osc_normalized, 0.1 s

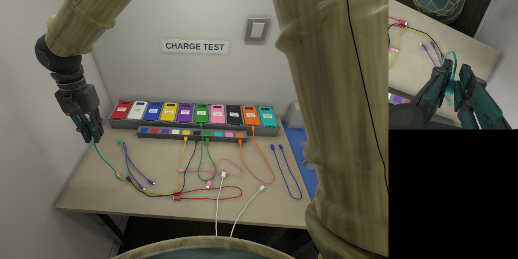R 578 205 1087, -12 2 -99, 13 99 0, 14. Base. Camera 130 -16 1496, 70 -14 -70, -19 -98 0

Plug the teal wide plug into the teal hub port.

[0.007, -0.068, 0.137, 0.008, -0.006, -0.137, 1.00, 0.000, 0.000, 0.000]
